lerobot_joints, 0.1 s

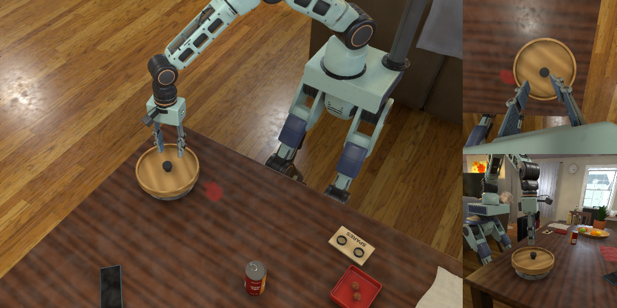R joints 32 49 3 76 2 51 130, 575 -291 152, 9 3 -100, 32 -95 1, 53. Torso joints 334. Camera 1171 373 1147, -52 -38 -76, -58 81 -1
{"j1.pos": 31.8, "j2.pos": 49.2, "j3.pos": 3.3, "j4.pos": 76.4, "j5.pos": 1.8, "j6.pos": 50.7, "j7.pos": 130.2, "grip.pos": 39, "t1.pos": 334.0}

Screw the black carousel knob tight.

{"j1.pos": 39.4, "j2.pos": 41.3, "j3.pos": 9.2, "j4.pos": 88.0, "j5.pos": 6.8, "j6.pos": 44.0, "j7.pos": 120.0, "grip.pos": 39, "t1.pos": 333.4}
